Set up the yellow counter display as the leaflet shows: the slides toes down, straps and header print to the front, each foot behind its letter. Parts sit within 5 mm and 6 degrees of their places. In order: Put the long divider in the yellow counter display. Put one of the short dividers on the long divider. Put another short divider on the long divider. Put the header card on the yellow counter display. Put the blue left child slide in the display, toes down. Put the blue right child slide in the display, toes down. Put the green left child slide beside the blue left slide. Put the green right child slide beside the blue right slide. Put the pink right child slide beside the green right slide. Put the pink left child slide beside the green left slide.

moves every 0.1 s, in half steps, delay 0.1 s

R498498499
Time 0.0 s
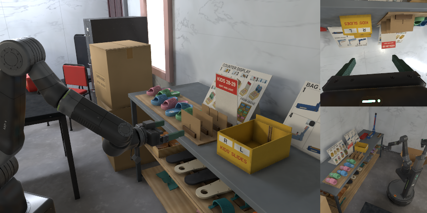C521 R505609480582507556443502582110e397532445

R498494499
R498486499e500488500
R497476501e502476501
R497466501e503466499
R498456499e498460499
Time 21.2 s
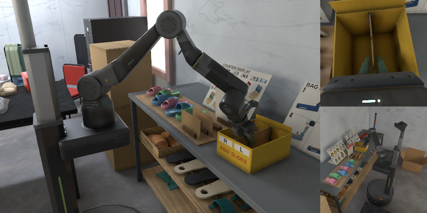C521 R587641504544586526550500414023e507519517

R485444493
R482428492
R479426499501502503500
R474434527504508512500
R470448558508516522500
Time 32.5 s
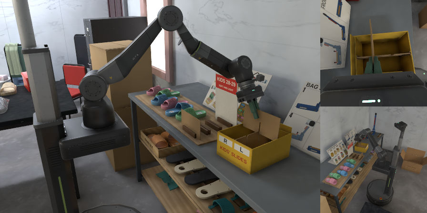C521 R596620513525586457413500450002e508515547

R497552501
R498554499
R497554501
R497550501
R497544501
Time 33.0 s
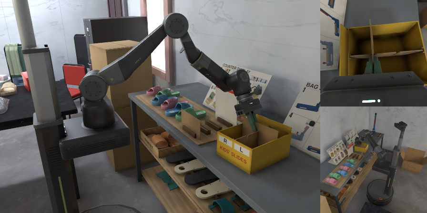C521 R596635514526586456414500450002e513524547

R497532501
R497520501
R496510499
hold
hold
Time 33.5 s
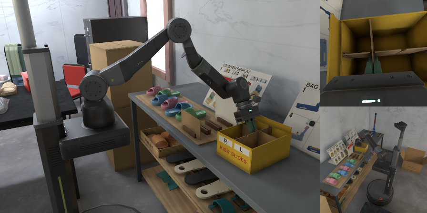C521 R596641513526586456414500450002e515527547

hold
R497498501500500500520
hold
hold
hold
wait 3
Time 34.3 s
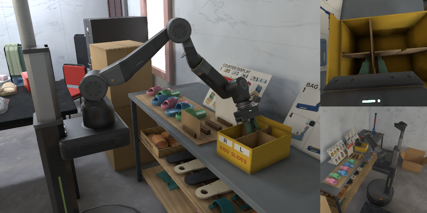C521 R596641513526586456414500450022e515527547

hold
R496472507
R491444514
R488432517
R485434518
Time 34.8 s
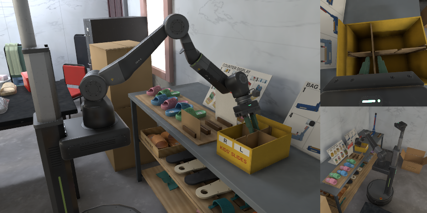C521 R595633515526586456414501450022e513523547

R476444528
R461456542
R441468558502502501500
R425478572504502501500
R416488573504502501500
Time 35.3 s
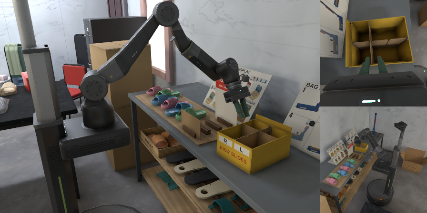C521 R582620529526587457413501450022e500508554

R411494570504502501508
R407498564504502501500
R404498561504502501518
R401500556503504503500
R400500553503504503530
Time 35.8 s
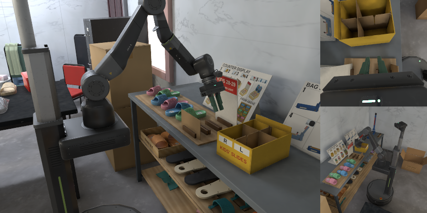C521 R557620547524588459412502452039e486497563

R401500551503502503500
R399500551503502503517
R399498551503504503500
R403498552501506503500
R408498556501506503500
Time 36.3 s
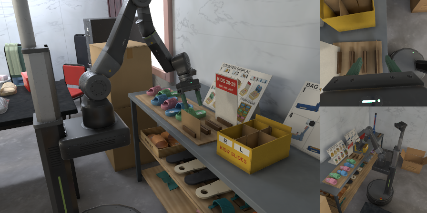C521 R530619561521589460411501455069e471490570

R416498556499506502500
R434504546499506502500
R458512532500506500500
R480510516
hold
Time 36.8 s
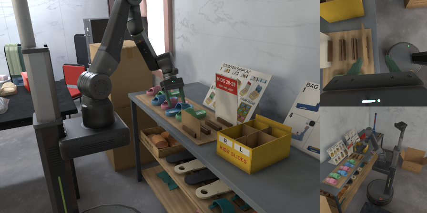C521 R515621572519589458409501459069e464489578

hold
hold
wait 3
R501500498
hold
hold
